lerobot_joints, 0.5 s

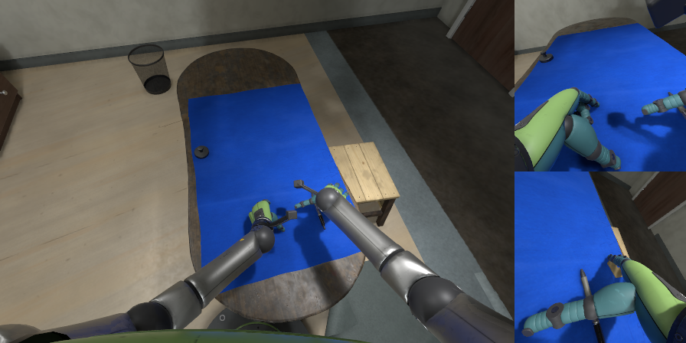R joints 20 17 -44 62 -5 -56 76, 524 -211 1, -9 5 -100, 85 -51 -10, 96, tips 86 -26 90, 26 137 104, 5 153 103, -16 138 104, -38 123 85. L joints 8 -1 -45 62 -39 -40 108, 476 -38 13, 23 -41 -88, -88 -47 -1, 67, tips 15 12 123, 15 -97 126, 6 -43 74, -10 -40 66, -21 -39 60. Head 3 58. Camera 119 4 857, 53 3 -85, 5 -100 0
{"right_j1.pos": 19.6, "right_j2.pos": 17.3, "right_j3.pos": -43.8, "right_j4.pos": 62.1, "right_j5.pos": -5.1, "right_j6.pos": -55.6, "right_j7.pos": 75.6, "right_grip.pos": 100, "right_thumb_x.pos": 86.3, "right_thumb_y.pos": -26.3, "right_thumb_z.pos": 89.7, "right_index_x.pos": 25.6, "right_index_y.pos": 137.2, "right_index_z.pos": 104.3, "right_middle_x.pos": 4.7, "right_middle_y.pos": 152.9, "right_middle_z.pos": 102.6, "right_ring_x.pos": -16.0, "right_ring_y.pos": 138.0, "right_ring_z.pos": 104.3, "right_little_x.pos": -38.1, "right_little_y.pos": 122.8, "right_little_z.pos": 85.2, "left_j1.pos": 7.9, "left_j2.pos": -0.9, "left_j3.pos": -44.7, "left_j4.pos": 62.3, "left_j5.pos": -39.5, "left_j6.pos": -39.7, "left_j7.pos": 108.3, "left_grip.pos": 70, "left_thumb_x.pos": 15.3, "left_thumb_y.pos": 11.8, "left_thumb_z.pos": 123.0, "left_index_x.pos": 15.2, "left_index_y.pos": -97.0, "left_index_z.pos": 126.3, "left_middle_x.pos": 6.0, "left_middle_y.pos": -43.2, "left_middle_z.pos": 74.5, "left_ring_x.pos": -9.8, "left_ring_y.pos": -39.7, "left_ring_z.pos": 66.2, "left_little_x.pos": -21.5, "left_little_y.pos": -38.6, "left_little_z.pos": 59.6, "pan.pos": 2.9, "tilt.pos": 57.8}

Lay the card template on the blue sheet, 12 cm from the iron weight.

{"right_j1.pos": 19.7, "right_j2.pos": 18.0, "right_j3.pos": -44.8, "right_j4.pos": 62.7, "right_j5.pos": -4.0, "right_j6.pos": -55.9, "right_j7.pos": 76.1, "right_grip.pos": 100, "right_thumb_x.pos": 86.6, "right_thumb_y.pos": -26.1, "right_thumb_z.pos": 89.5, "right_index_x.pos": 25.4, "right_index_y.pos": 137.8, "right_index_z.pos": 103.6, "right_middle_x.pos": 4.5, "right_middle_y.pos": 152.0, "right_middle_z.pos": 103.5, "right_ring_x.pos": -16.3, "right_ring_y.pos": 136.8, "right_ring_z.pos": 105.1, "right_little_x.pos": -38.2, "right_little_y.pos": 123.5, "right_little_z.pos": 84.6, "left_j1.pos": 8.1, "left_j2.pos": -1.0, "left_j3.pos": -44.6, "left_j4.pos": 61.8, "left_j5.pos": -38.7, "left_j6.pos": -39.5, "left_j7.pos": 108.0, "left_grip.pos": 71, "left_thumb_x.pos": 15.4, "left_thumb_y.pos": 11.9, "left_thumb_z.pos": 123.0, "left_index_x.pos": 15.2, "left_index_y.pos": -99.4, "left_index_z.pos": 125.3, "left_middle_x.pos": 5.9, "left_middle_y.pos": -43.1, "left_middle_z.pos": 74.3, "left_ring_x.pos": -9.8, "left_ring_y.pos": -39.8, "left_ring_z.pos": 66.6, "left_little_x.pos": -20.8, "left_little_y.pos": -38.4, "left_little_z.pos": 60.1, "pan.pos": 2.9, "tilt.pos": 57.7}
